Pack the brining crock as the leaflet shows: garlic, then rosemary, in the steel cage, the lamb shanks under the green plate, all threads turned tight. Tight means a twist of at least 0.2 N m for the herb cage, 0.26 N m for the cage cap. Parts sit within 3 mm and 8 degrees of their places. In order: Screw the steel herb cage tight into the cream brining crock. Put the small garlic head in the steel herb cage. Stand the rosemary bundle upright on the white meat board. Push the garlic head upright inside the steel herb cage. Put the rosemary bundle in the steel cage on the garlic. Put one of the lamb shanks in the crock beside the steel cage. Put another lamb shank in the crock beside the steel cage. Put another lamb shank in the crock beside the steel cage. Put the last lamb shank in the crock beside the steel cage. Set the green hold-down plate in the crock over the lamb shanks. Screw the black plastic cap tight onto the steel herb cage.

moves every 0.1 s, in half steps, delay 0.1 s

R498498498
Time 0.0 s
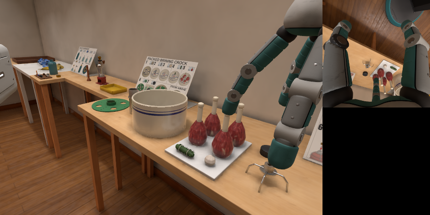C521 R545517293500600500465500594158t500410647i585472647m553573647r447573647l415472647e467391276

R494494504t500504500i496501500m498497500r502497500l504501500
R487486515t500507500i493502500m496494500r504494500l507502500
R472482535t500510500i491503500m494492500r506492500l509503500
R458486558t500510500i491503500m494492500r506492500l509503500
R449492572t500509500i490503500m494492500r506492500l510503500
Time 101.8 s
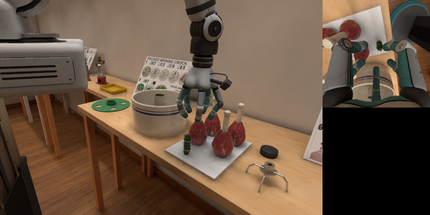C521 R533554387499600501409499541063t500457647i536488647m522530647r478530647l464488647e489405366

R498522496t500503500i500500501m501500500r500500499l500501500
Rt500506499i495502498m497495498r503496498l505502498
Rt500498502i509497503m506508503r494508503l491497503
hold
R500502498t500497501i508498502r496506502l493497502
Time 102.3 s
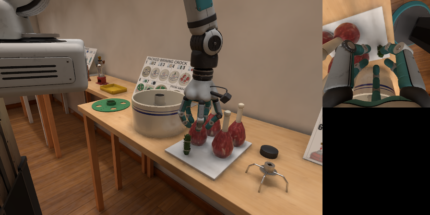C521 R534563386500600500409500541046t500466645i528491645m517523644r483524644l472491644e493409367

R500510498t500497500i505498501m503504501r497504501l495498501
R498520498
R498522498500500498500
R500522498
R500512498
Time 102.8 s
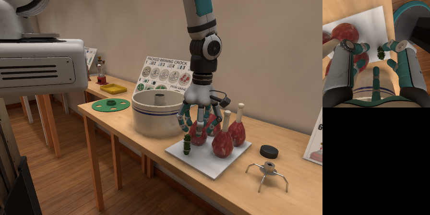C521 R534566386500600500409500541059t500462646i535488647m522530646r478530646l465488647e495411368

hold
hold
hold
hold
R498512498i499501500m499499500l501500500
R498526496t500505499i493503498m495494498r504494498l507503498
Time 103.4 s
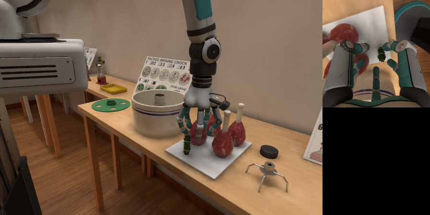C521 R534569386500600500409500541060t500462646i536488647m522530647r478530646l464488647e496413369

R498530496t500501500i499501500m499499500r501499500l501501500
R500526498t500503500i495501499m497496499r503496499l504502499
R500522498t500499501i502499501m502502501r499502501l498499501
R498516498
R498508498i503499501m501503501
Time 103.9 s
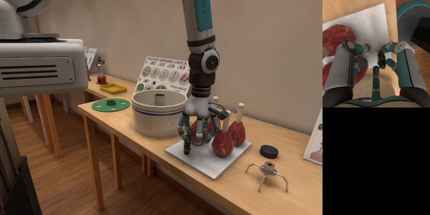C521 R534576386500600500409500541053t500465646i532490646m521527646r479527646l468490646e500418371

hold
hold
hold
Rt500502500i498501500m498498500r501499500l502501500
Rt500503499i496502499m497496499r502497499l504501499
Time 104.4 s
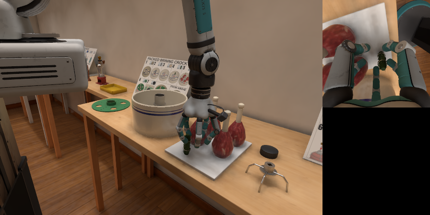C521 R534577386500600500409500541057t500464647i534489647m522529647r479529646l466489647e501419371

Rt500508497i488504496m493490496r507491496l511504496
Rt500501500i499500500m499500500r501499500l500500501
Rl497499501
Ri505498502r500504502
Rm499503500
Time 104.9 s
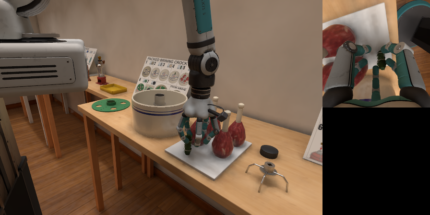C521 R534577386500600500409500541051t500467646i530490646m521527647r479527646l469490646e501419371

Ri500500501l501500500
Rt500502499i496501499m497497499r503497499l504501499
Rt500506498i491503497m494491497r506492497l509503497
Rt500510497i486505494m491487495r509488494l513504495
Rt500499501i503499501m499501500r501501500l498499501
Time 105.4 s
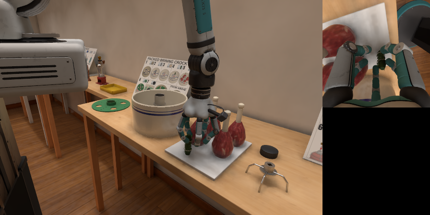C521 R534577386500600500409500541045t500471645i526491645m520524646r480524646l473491645e501419371

Rt500495502m499505502
Rm500507502r500507502
Rm499505501r502505501
hold
Rm498502500
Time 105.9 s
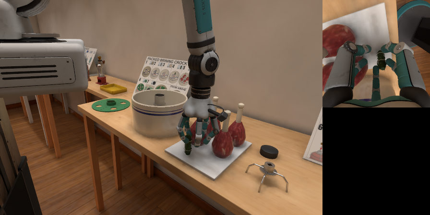C521 R534577386500600500409500541051t500468647i530490647m520527647r479527647l470490646e501419371

Rr502501500
Rr503500500
R500490496m497500500
R498476496m497499500r503499500
R498452500
R498430502m497498499r503498499
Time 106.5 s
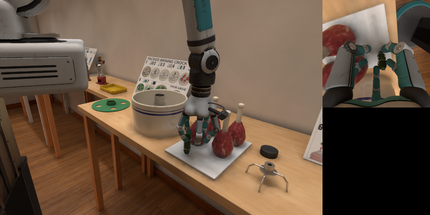C521 R534575386500600500409500541053t500467647i531490647m520529648r480529648l470490646e500417370

R494412510502500502500m496498499r503497499
R489402521m496498498
R483402535m496498498r504497498
R478410549500498502500m496498498
R473422565
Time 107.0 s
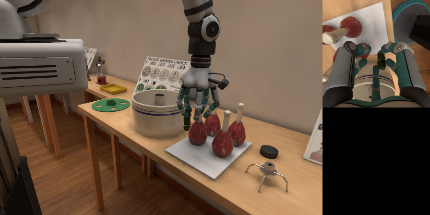C521 R532552391500600501409500541050t500467647i531490647m519527647r480527647l470490646e485402366

R469434575
R466448584500500502500r504500499
R462460588
R460472592r505500499
R460478594m496499500
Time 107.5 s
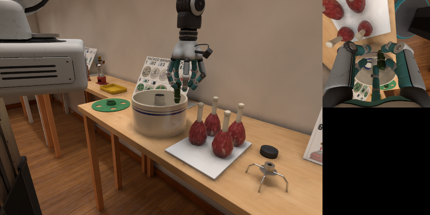C521 R524536412499600500409499541049t500467647i531490647m520526646r480526646l470490646e472396370

R460486596502500502500
R458494596
R460500592
R464504586502498502500
R471508565
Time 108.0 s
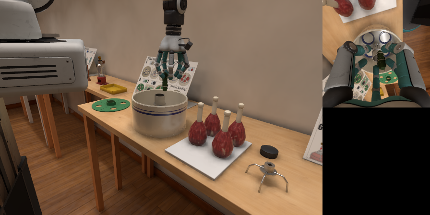C521 R514533436499600500409499541050t500467647i531490647m520526647r481526646l470490646e468400381

R480514541502500502500
R491510518m495499498
hold
hold
Rr505500500
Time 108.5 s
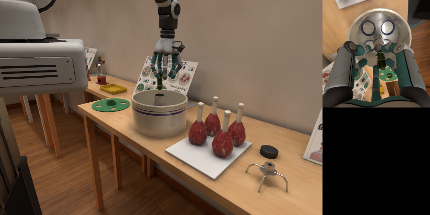C521 R509536449497600501408497540049t500467647i531490647m519526647r480526646l470490646e468403387

hold
R500506496
R502522496r506499499
R504540496
R504552496502500502500m495500499r506499498
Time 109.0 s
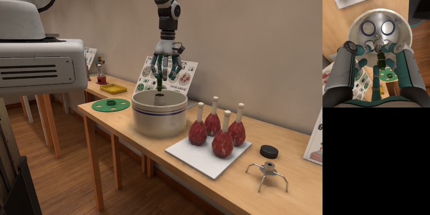C521 R509537449497600501408497540050t500467647i531490647m519526646r480527647l470490646e469404388

R500558496
R498558496
R498548496
R498532498
R498518498m494500500
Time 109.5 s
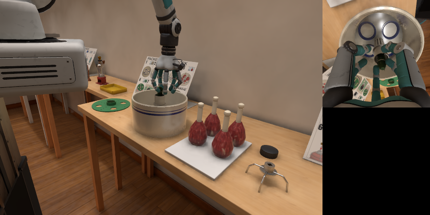C521 R510553449496600501408496540050t500467647i531490647m520526646r481526647l470490646e474412394

Rr506499498
hold
hold
Rm494499498
Rt500499500i501500500m494500498r505501499l498500500
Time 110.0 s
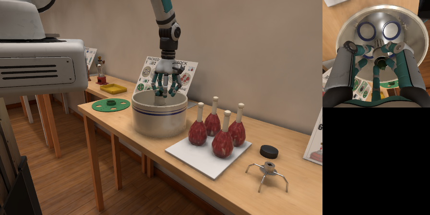C521 R509556449496600502408496540050t500467647i531490647m520527648r481526646l470490646e475413396

Rt500498500i503499500m495501498r504502499l497499500
Rt500498500
Rm496501498r504502499
Rr504501499
Rr503500499
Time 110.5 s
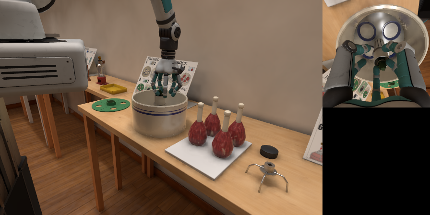C521 R509556449496600502408496540053t500465647i533489647m520528646r480528646l467489646e475413396

hold
Rm497500500
hold
Rt500498500i501500500m498501500r502501499l498500500
Rt500496500i503499500m499502500r500503500l497499500
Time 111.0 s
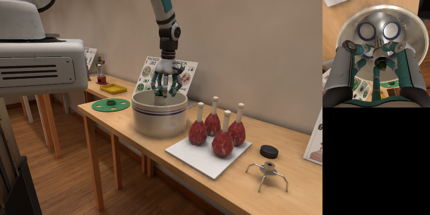C521 R509556449496600502408496540054t500465647i534489647m520529646r480529646l467489646e475413396

Rm500503500l497499500
Rr500502500
Rm500502499r500501500
Rm500501499
Rm501500500
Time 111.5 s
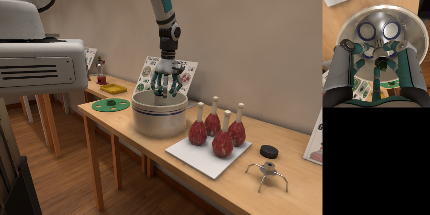C521 R509556449496600502408496540061t500462647i536488647m521532647r479532646l464488646e475413396

Rr499500500
Rm501499500
Rm501499500r499499500
hold
hold
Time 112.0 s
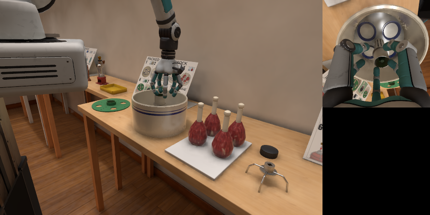C521 R509556449496600502408496540062t500461647i536488647m522532646r478532646l464488646e475413396

hold
hold
hold
R506482490500502498500t500501500i499500500l501500500
R515468477500504498500t500504499i494502498m497496499r503495499l505502499
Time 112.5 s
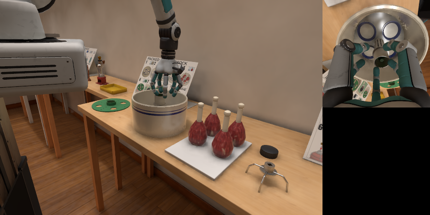C521 R509556449496600502408496540062t500461647i536488647m523531646r478531646l464488646e475413396

R532464453500506500500t500501500i499500500m500499500r500499500l501500500
R549466432500508500500m500499500
R561472419500510498500
R562476415498512498500
R562480413498512498500
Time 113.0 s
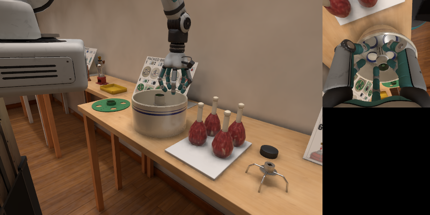C521 R520548436498600502411497546058t500463647i535488647m522530646r478530646l465488646e477407386

R564482413498510496500
R562486415498510496500
R557488421498510498500
R543490440498508498500
R530492459
